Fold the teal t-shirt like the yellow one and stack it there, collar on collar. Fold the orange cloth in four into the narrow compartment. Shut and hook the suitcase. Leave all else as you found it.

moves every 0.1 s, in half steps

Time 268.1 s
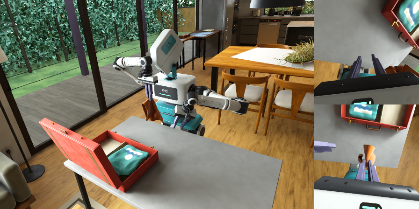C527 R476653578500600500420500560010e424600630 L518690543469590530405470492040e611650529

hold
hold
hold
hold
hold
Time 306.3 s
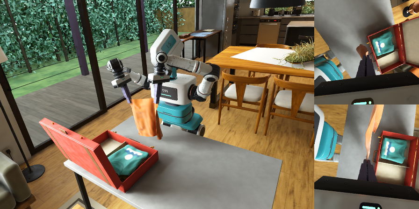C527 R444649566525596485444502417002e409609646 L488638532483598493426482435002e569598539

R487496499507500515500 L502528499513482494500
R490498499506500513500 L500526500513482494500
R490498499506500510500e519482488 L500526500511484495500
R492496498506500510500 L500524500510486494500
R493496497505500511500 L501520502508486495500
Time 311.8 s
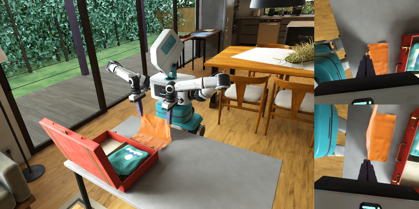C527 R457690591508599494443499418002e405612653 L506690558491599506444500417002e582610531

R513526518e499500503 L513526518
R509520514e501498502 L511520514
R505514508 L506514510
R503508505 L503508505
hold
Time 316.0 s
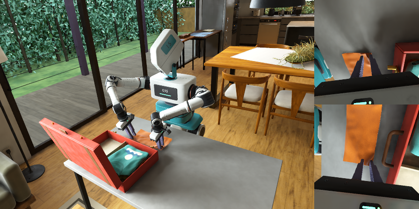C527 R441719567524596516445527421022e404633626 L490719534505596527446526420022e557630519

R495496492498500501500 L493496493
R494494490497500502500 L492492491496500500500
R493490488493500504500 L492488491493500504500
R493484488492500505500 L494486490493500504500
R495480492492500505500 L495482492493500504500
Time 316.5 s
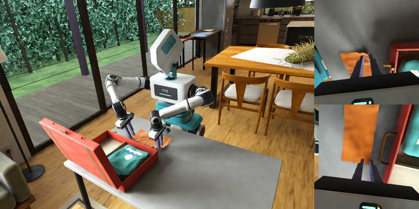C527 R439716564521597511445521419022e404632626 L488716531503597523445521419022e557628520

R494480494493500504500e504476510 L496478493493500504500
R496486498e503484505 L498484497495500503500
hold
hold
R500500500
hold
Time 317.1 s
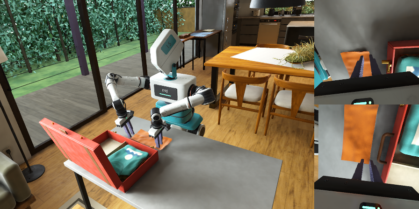C527 R438713564519598509444518419022e405629628 L487713530502598520445517418022e558626521

R502498499499502503524 L503498498501500502494
R503496501499506506500 L507492493499498503500
R504492502499510506500 L514484489496496505494
R505488504500516504500 L521476484494494506500
R507486503502520506500 L524472482494490506500
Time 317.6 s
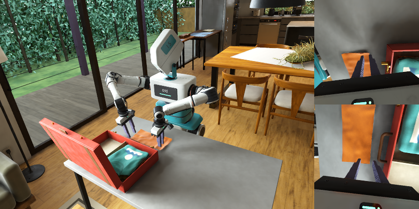C527 R439712564516598507438516424046e405626629 L490710528498598517447513417017e565624521

R508484502502522506500 L527470479493488507494
R510486501502522506500 L527468479491486508500e550480511
R510488501502524506500 L526468481491484508494
R511492503500524504500 L523468481491484508500
R511496503500524504500 L522470479491482508497
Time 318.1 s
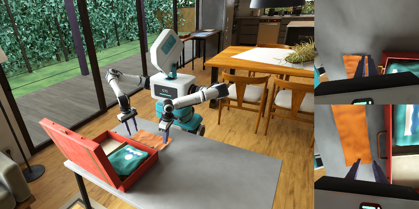C527 R442708565512599505421512439046e407621629 L497701522488599508458502409010e579620524

R512500500500524504500 L518472477491478508500
R513500499502524503500 L516472473490476511497
R514500500502524503500 L514472470491474513500e548512508
R516500499500524504500 L512472466491472513500e544520506
R518500498500524504500 L508474464490470514500e539512509
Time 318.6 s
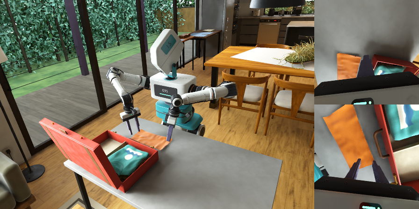C527 R446708565509600503409509460046e410618628 L502693515477597495481491402000e592622527

R516500499502524503500 L505472464491470515500
R517502497501524502500 L501474464492470517500
R519502497501524502500 L498476466493470519500
R519500497502524503500e520482487 L494476468494472520500
R521500496502524503500e522482486 L489478471494474520500
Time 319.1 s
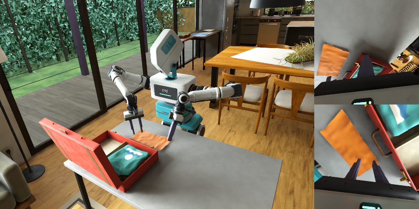C527 R451708564506600503402507482046e415614625 L502686505464591479512482402000e601624530

R521502496501524502500e519486488 L486478471494476520500
R519504497501524502500 L485478472494476520500e512516500
R521502496499524503500 L482480471495476522500e510522496
R523502495499524503500 L481480470495478522500
R523502495499524503500 L480480468495480522500
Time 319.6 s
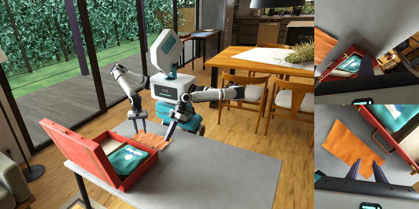C527 R457709563505600502400504506046e420611621 L498680497453581465538483409000e604628530

R523502495501524502500 L479480466496480524500
R521502496501526502500 L478482464497480525500
R520502494499526503500 L477482463497480525500
R523504495499524503500 L474482462497482525500
R525508494499524503500 L473482460497484525500
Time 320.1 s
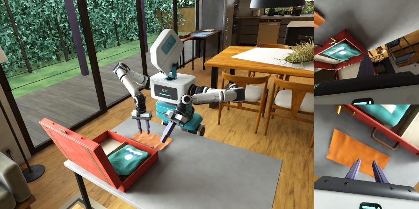C527 R463710562503600502405502530046e426608618 L491675487444568453558491419000e604631529

R525512494499524503500 L473484460497484525500e494504494
R525514494499524503500 L473484458496484528500e491506494
R524514492499522503500 L472486459498486527500e490508492
R522514493499520503500 L474486462499488524500
R518512495498518501500 L477488467498492520500
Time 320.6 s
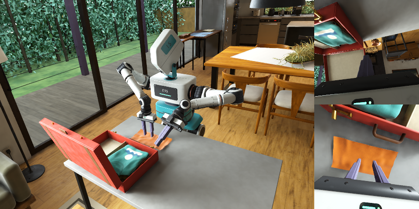C527 R470714560500600501414499550046e434606613 L484671475436552443569505428000e601632527

R514510496498514501500 L482492476498494515500
R508506497498508501500 L490496485497496511500
R504502500 L496498493
hold
hold
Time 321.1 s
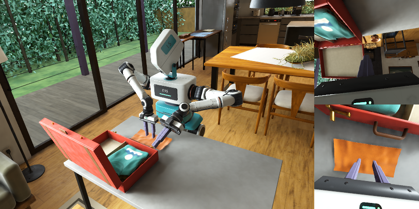C527 R472715560499600500417500556046e437606612 L481670471434546440570510430000e600634525

hold
R499508498502500499500
R500518496
R501522497
R502520499499500498500
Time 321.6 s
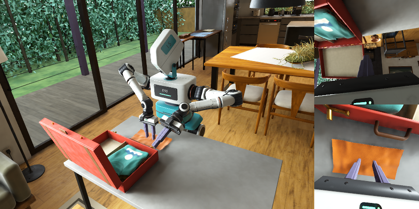C527 R472719559500600500417500556046e437608610 L481670471434546440570510430000e600634525

R500516500
R500512500500500500500
hold
R500502500
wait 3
R500502500
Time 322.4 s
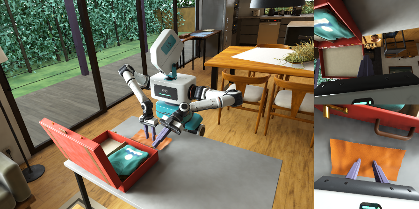C527 R472721559500600500417500556046e437609609 L481670472434546440570510430000e600634525

R500504500
R500504500
hold
R500504500
hold
R500504500
hold
L500500500
R500506500
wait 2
R500504500500500500494
hold
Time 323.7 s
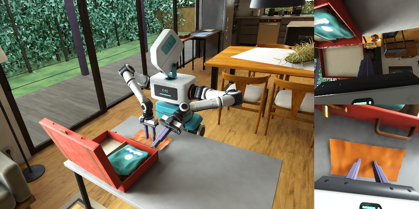C527 R472721559500600500417500556046e437609609 L481670472434546440570510430000e600634525

R500504500500500500494
hold
R500506500500500500494
hold
R500504500500500500494
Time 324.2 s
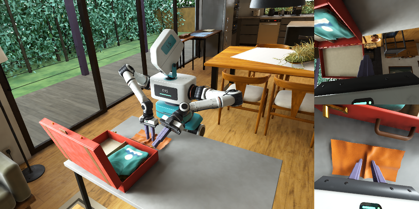C527 R472721559500600500417500556028e437609609 L482670472434546440570510430000e600634525

hold
R501506502502500499494
hold
R501506502500500500494
hold
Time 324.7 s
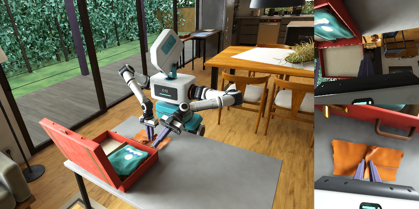C527 R472721559500600500417500556017e437609609 L481670472434546440570510430000e600634525

R500504500500500500494
hold
R500506500500500500496
hold
R501504502502500499497
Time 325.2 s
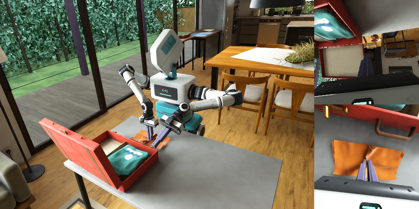C527 R472721559500600500417500556002e437609609 L482670472434546440570510430000e600634525

hold
R499506503500500500500
hold
R499506503500500500497
hold
hold
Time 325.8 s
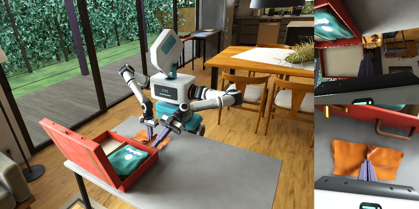C527 R472721559500600499417500556002e437609609 L481670472434546440570510430000e600634525

R501506502502500499504
hold
hold
R499508503
hold
R499506503
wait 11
R501506502501500502540
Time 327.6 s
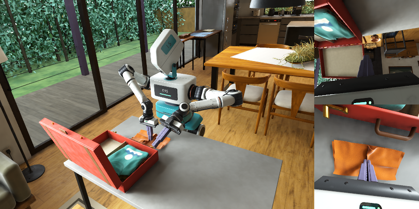C527 R472721559500600500417501556002e437609609 L481670472434546440570510430000e600634525

R501506502501500502540
R499504503502500499540
R499504503502500499540
R500504500500500500539
R500504500
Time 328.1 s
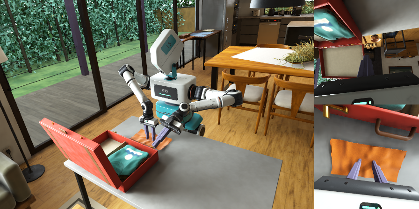C527 R472721559500600500417500556042e437609609 L482670472434546440570510430000e600634525

hold
hold
R500506500
hold
R498504501
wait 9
R500498500502500499496 L506502506501502494540
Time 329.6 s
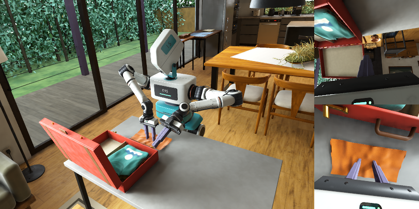C527 R472721559500600500417500556044e437609609 L482670472434546441570510429000e600634525

R498494501 L515506512501504487540
R500488500502500499500 L523510521500506481540
R500482500503500498500 L527512528500510477540e512482511
R499478498503500498500 L532512532501514471540
R496478498505502497500 L535514537501516468525
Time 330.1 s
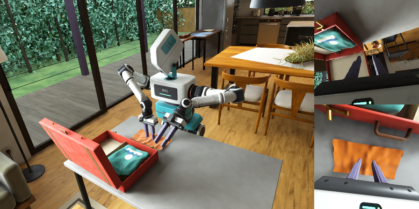C527 R472717559502600503417500556040e436609610 L489672479440560447564496423051e603631528

R498478497505500497500 L533516538500516469500
R498478497505500497500 L532516536501518471500
R498478497507500496500 L532516539501520471500
R497480495507500496500 L531514537501520471500
R494480494507500496500 L529514534502520473500
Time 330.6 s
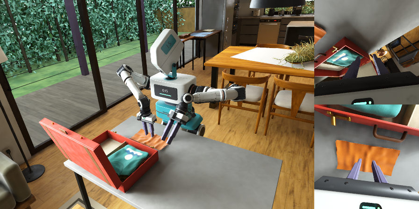C527 R471711558506599509417500556040e433610610 L498677490450576457545481413051e605629530

R493480493508500495500 L527514535500522474500e502488506
R494482490510500494500 L527516535501524476500
R493482488510500494500 L526516533501524476500
R493482488509500492500 L525514532501522478500
R493482488509500492500 L523512533499524479500
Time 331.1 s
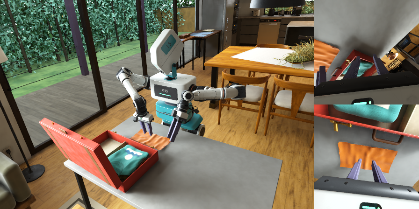C527 R469706555512598518417500556040e432614608 L505680499460586468520474406051e606628531

R491482489508500495500 L522514531499526479500
R493486488508500495500 L521514529498526482500
R495490492507500496500 L519514530498524482500
R497494495505500497500 L519512530498524482500
R498496497 L517512532499526484500e498490504
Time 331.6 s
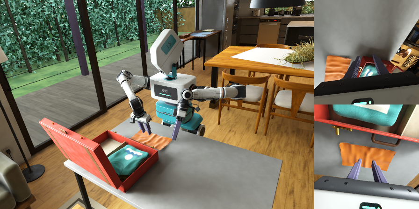C527 R467702553516596524417500556040e433618605 L510684508468591475491471405051e606628531

L516512533501528483500
L517514534501528483500
L514514534500528486500
L511512533500528486500
L511512533500528486500
